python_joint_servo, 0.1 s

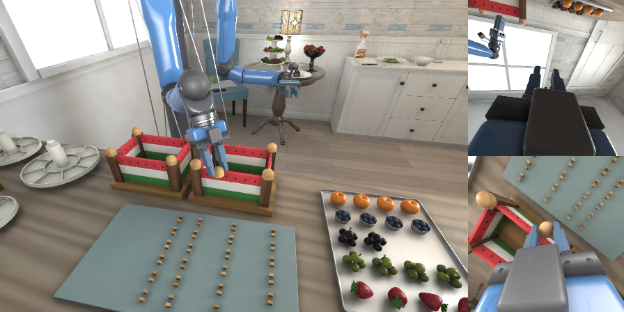R joints 32 3 116 4 -97 -10, 462 -432 163, 36 -13 -92, -35 -94 0, 30. L joints 22 -13 102 90 -80 89, 453 130 202, 54 -84 0, 84 54 0, 24. Torso joints 763. Base. Camera 768 -806 539, -46 68 -57, 83 55 -1
right.servo_j([0.554, 0.057, 2.019, 0.078, -1.686, -0.176])
right.gripper.move(0.030)
left.servo_j([0.386, -0.223, 1.774, 1.573, -1.390, 1.550])
left.gripper.move(0.024)
torso.move(0.763)
base.move(0.000, 0.000, 0.000)

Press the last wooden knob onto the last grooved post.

right.servo_j([0.510, -0.059, 2.188, 0.063, -1.741, -0.134])
right.gripper.move(0.000)
